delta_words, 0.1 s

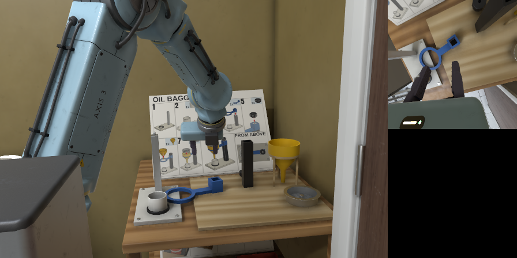R 39 252 815, 4 87 50, 100 -1 -7, 44. Base. Camera 1258, -1 23 97, 100 5 0

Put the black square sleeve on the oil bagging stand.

R right 42 up 20 away 23 ccw 3
